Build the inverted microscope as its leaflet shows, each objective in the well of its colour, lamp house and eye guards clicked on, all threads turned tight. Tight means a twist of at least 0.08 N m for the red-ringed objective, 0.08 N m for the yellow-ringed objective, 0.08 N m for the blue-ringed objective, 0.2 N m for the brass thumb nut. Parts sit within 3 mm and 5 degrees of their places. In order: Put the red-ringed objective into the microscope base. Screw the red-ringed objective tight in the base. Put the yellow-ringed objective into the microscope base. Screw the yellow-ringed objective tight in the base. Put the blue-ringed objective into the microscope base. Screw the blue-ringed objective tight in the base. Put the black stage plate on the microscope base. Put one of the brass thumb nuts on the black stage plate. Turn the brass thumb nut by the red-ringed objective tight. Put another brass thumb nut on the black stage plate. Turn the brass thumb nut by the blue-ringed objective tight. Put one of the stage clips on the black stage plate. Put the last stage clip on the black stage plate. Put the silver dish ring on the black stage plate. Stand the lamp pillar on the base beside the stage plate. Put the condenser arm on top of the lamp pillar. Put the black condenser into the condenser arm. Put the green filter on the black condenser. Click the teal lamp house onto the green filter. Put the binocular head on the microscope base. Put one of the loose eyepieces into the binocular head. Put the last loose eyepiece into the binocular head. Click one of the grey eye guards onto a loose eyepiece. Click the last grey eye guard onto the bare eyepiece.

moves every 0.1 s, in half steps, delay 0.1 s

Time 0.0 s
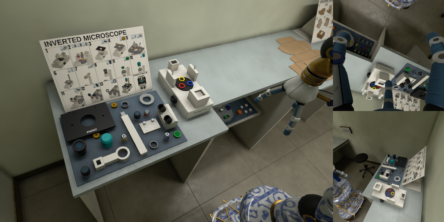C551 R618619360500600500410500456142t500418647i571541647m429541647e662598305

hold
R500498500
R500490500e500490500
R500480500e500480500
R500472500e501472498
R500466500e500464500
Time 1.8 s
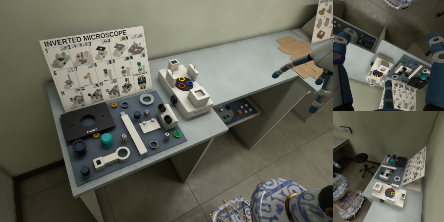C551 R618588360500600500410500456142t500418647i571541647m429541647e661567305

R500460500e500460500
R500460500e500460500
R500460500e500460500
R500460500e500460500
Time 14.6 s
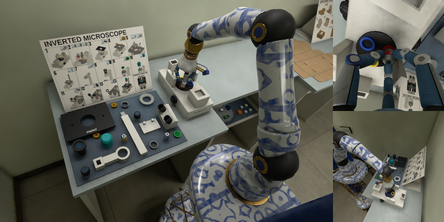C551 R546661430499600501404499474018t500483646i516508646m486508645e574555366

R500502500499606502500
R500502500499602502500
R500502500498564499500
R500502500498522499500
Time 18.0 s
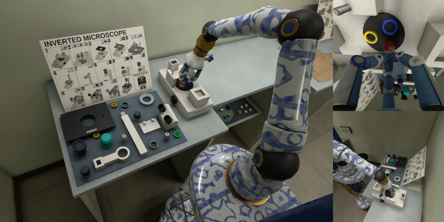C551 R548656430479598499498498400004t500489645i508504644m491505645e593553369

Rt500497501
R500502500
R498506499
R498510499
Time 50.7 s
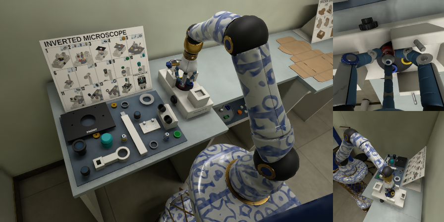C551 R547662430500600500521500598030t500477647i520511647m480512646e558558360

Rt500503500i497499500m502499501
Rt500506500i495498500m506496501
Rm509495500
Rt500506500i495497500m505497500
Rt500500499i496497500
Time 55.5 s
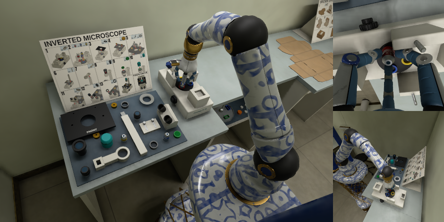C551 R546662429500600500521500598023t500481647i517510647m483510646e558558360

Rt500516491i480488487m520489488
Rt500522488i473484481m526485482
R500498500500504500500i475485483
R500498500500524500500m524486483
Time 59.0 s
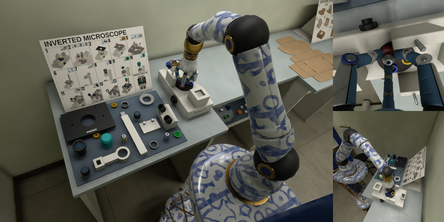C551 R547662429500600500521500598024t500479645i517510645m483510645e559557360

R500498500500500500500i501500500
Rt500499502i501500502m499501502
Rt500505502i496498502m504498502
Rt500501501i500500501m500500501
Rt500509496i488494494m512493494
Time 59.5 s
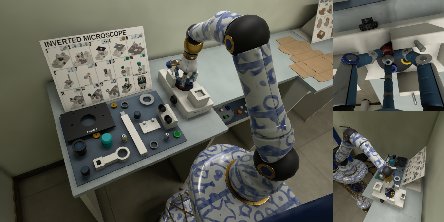C551 R547662430500600500521500598023t500480647i517510647m483510647e559557360

Rt500516491i479488487m520488487
R500500500t500522487i473484481m527485481
R500498500500504500500t500521488
R500498500500524500500m525486483
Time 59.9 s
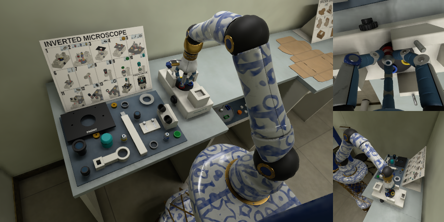C551 R547662430500600500521500598018t500482645i514508645m486508645e559557360

R500498500500540500500t500520489i475486483m524485483
R500498500500528500500e487504494
R500498500500510500500
hold
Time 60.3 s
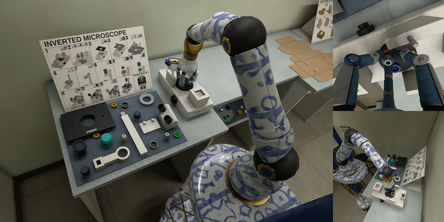C551 R547662430500600500540500591017t500483645i514508645m486508645e556558360

Rt500518491i478487486m522487486
R500498500500504500500t500514494i483490490m517490490
R500498500500528500500
R500498500500556500500t500514493
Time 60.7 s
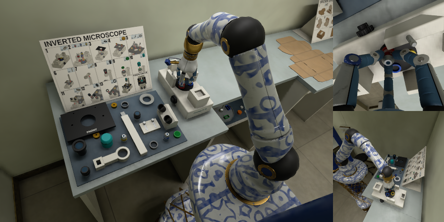C551 R547662430500600500545500589018t500482646i514508645m486508645e556559359

R500498500500566500500
R500498500500562500500t500517491i480488487m520488487
R500498500500538500500t500519490i478487485m522486485
R500498500500514500500t500521488i475485482m525485482
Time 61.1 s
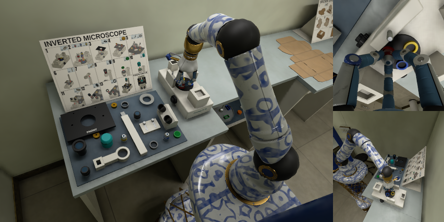C551 R547662429500600500580500561018t500482646i514508645m486508645e553560358

Rt500518490i478487485m522486485
Rt500514493i483490490m517489490
Rt500511495i487492493m513492493
Rt500504499i495497498m505497498
Rt500499500i501500500m500500499
R500498500m499500500
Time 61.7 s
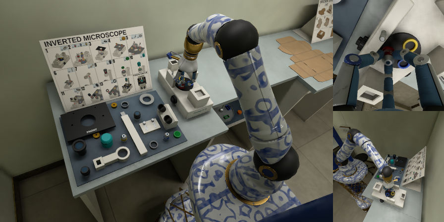C551 R547662430500600500581500558021t500481646i516509646m484509646e553560358

Rt500499499i501501499m499501499
Rt500498499i502501499m499501499
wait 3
Rt500500501i501501501m498501501
R500498500500492500500t500499501i502501501
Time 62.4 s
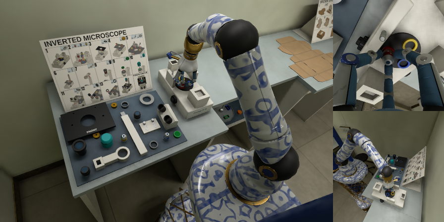C551 R547662430500600500581500558025t500478645i518510645m483510645e553560358

R500498500500458500500m497501501
R500496500500424500500t500498501i502501501m498501501
R500498500500408500500
R500502500500412500500
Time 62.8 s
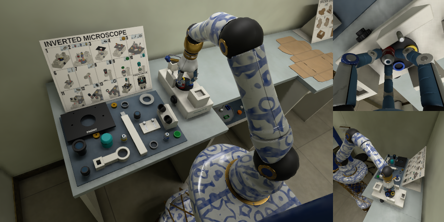C551 R546661429500600500544500590030t500477647i520511646m480511646e557558360

R500504500500446500500
hold
R501500498500498500500
hold
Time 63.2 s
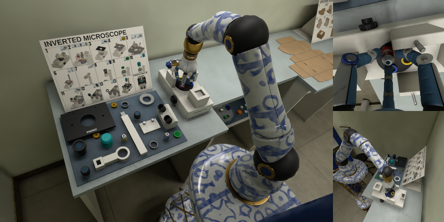C551 R547662429500600500521500598030t500477647i520511647m480511646e559558360

Rt500504500i498499500m502499500
Rt500506500i493496500m507496500
Ri496498500m509495500
Rt500506500i496498500m504498500
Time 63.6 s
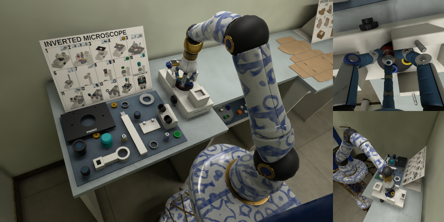C551 R547662429500600500521500598022t500481647i517509647m484509647e559558360

Rt500502499i498499499
Rt500510495i487493493m511494493
Rt500518490i477487485m522487485
Rt500520489i475485483m524486483
R500498500500504500500t500516492i480488488m520489488
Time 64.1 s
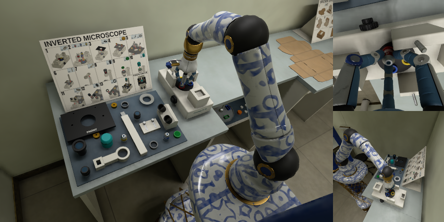C551 R547662429500600500521500598018t500483646i515509646m486508646e559558360

R500498500500522500500
R500498500502540501500m519489488
R500498500502530501500
R499498502500510500500
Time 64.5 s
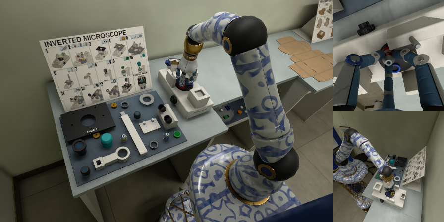C551 R547662429500600500539500592018t500483646i515508646m486509646e557558360

hold
Rt500517491i478488487m521488487
R500498500500504500500t500520489i475486483m525486483
R500498500500530500500t500522487i472485481m527485481e487504494
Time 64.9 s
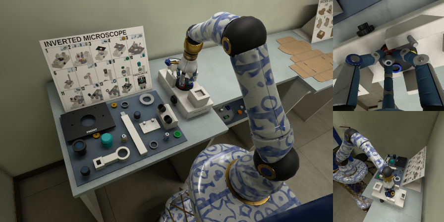C551 R547662429500600500541500591018t500483646i515508646m486508646e557558360

R500498500500556500500t500520489i475486483m524486483
R500498500500566500500t500517491i479488487m521488487
R501498503500562500500t500519490i476487484m523486484
R501498503500538500500t500521488i474485482m526485482
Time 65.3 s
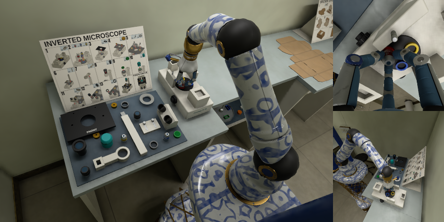C551 R547662429500600500574500567018t500483646i515508646m486508646e554559359

Rt500522488i473485481m527485481
hold
Rt500522487
Rt500517491i479488487m521488487
R502496501t500506497i492496496m508496496
Rt500499500i501500500m499500500
R500496500t500499500i501501500m499501500
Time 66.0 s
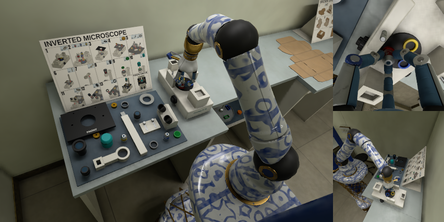C551 R547662429500600500581500559020t500482646i515509646m485508646e553560358

Rt500499500i501501500m499501500
Rt500498499i501501499m499501499
Rt500497499i503502499m498501499
hold
Rt500498500i502501500m498501500
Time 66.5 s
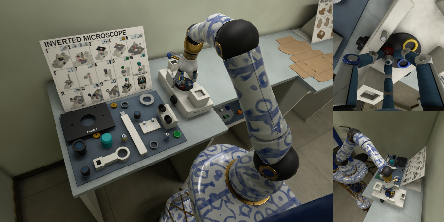C551 R546661429500600500581500559024t500479646i517510646m483510646e553560358

Rt500499501i501501501m498501501
Rt500499501i501501501
Rm499501501
R500500500500494500500
R500498500500460500500
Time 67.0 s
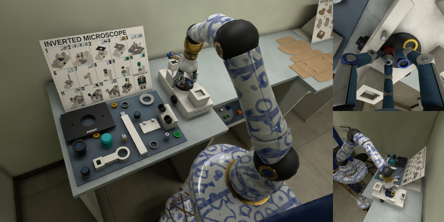C551 R546662429500600500580500560030t500477647i520512646m480511647e553560358

R502496501500424500500
R500498500500408500500
R500502500500412500500
R500504500500446500500
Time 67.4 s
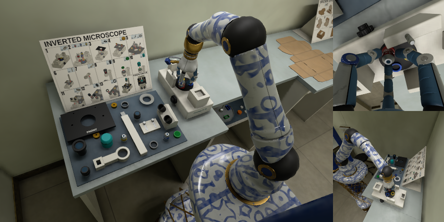C551 R547661429500600500536500593030t500477647i520512646m480511647e557558360

R500500500500482500500
hold
R500500500
hold
hold
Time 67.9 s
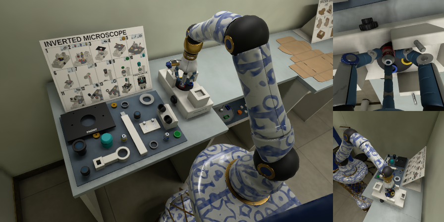C551 R547662430500600500521500598030t500477647i520512646m480511647e559558360

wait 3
Rt500505500i496497500m505497500
R500500500i492495500
Rt500505500i494496500
Rt500503500i496498500m505497500
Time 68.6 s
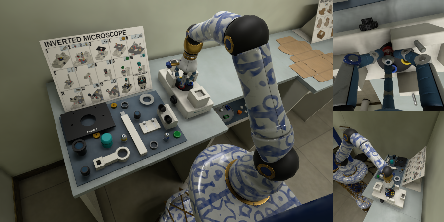C551 R546662430500600500521500598021t500481647i516509647m484509647e558558360

Rt500505498i495497497m506497497
Rt500513493i484491490m517491490
Rt500518491i478487486m521488486
Ri479488487
R500500500500512500500t500516492
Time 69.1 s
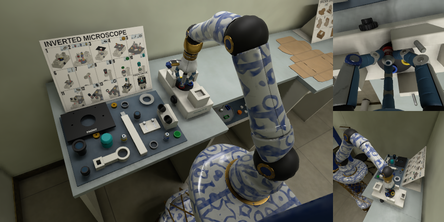C551 R547662430500600500521500598018t500482646i515508646m486508646e558558360

R500500500500534500500
R500498500500536500500
R500498500500520500500
hold
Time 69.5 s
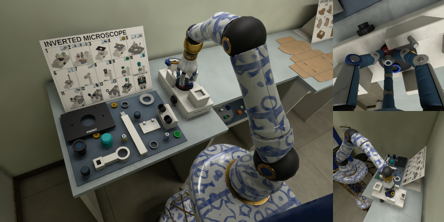C551 R547662429500600500541500591018t500483646i515508646m486508646e557558360

hold
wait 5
R500498500500528500500e486504493
R500498500500558500500
R500498500500568500500t500517491i478488486m521488486
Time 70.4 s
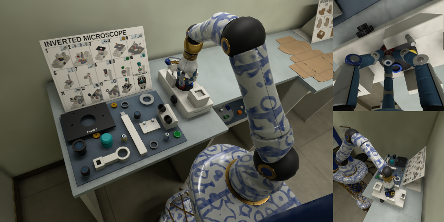C551 R547662429500600500554500584018t500483646i515508646m486508646e555559359

R500498500500562500500t500519490i476486484m524487484
R500498500500538500500t500521488i473485481m526485481
Rt500520489i475486483m525486483
Rt500521488i474485481m526485481
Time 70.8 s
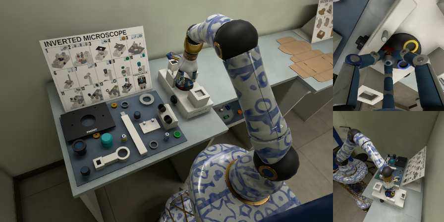C551 R547662429500600500581500559017t500483646i514508646m486508646e553560358

Rt500515492i480488487m520489487
Rt500512494i485491491m515492491
R500496500t500504499i495497498m505497498
Rt500499500i500501500m499500500
R500496500t500499500i501501500m499500500
Rt500499499i501501499m499501499
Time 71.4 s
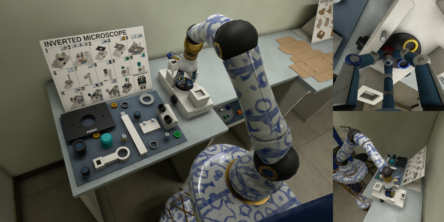C551 R547662429500600500581500559021t500481647i516509647m484509647e553560358

Rt500498499i502501499m499501499
Rt500497500i503501500m498502500
Rt500497500m498501500
Rt500499500i502501500m498501500
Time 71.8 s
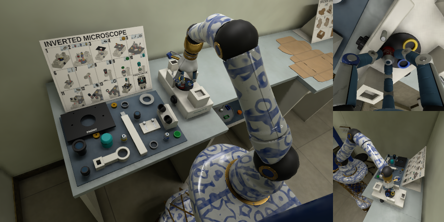C551 R546661429500600500581500559027t500478646i519511646m482511646e553560358

Rt500499500i502501500m498501500
R500500500500494500500
R500498500500460500500
R500496500500424500500
R500500500500408500500
